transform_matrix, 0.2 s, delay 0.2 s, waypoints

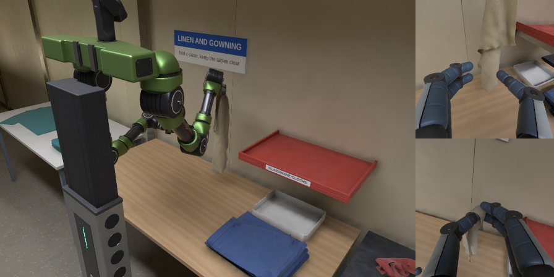R 724 13 610, 88 9 -47, 24 -93 27, 0, tips 0 -7 145, 12 1 147, -12 2 147. L 575 134 388, 86 -41 -31, -43 -90 -1, 40, tips 0 29 146, 12 -28 147, -12 -28 147. Base. Camera -600 -1007 1107, 69 58 -43, 65 -76 1
right matrix: 0.413 0.241 0.878 0.724 0.352 -0.931 0.090 0.013 0.840 0.272 -0.469 0.610; gripper: 0.000; thumb: 0.000 -0.007 0.145; index: 0.012 0.001 0.147; middle: -0.012 0.002 0.147
left matrix: 0.280 -0.432 0.857 0.575 -0.140 -0.902 -0.409 0.134 0.950 -0.005 -0.313 0.388; gripper: 0.040; thumb: 0.000 0.029 0.146; index: 0.012 -0.028 0.147; middle: -0.012 -0.028 0.147
base: 0.000 0.000 0.000

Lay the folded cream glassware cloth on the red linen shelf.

right matrix: 0.409 0.246 0.879 0.724 0.353 -0.931 0.096 0.013 0.842 0.271 -0.467 0.610; thumb: 0.000 0.020 0.128; index: 0.012 -0.021 0.134; middle: -0.012 -0.020 0.134
left matrix: 0.278 -0.440 0.854 0.574 -0.143 -0.898 -0.417 0.106 0.950 -0.006 -0.312 0.402; thumb: 0.000 0.030 0.145; index: 0.012 -0.028 0.146
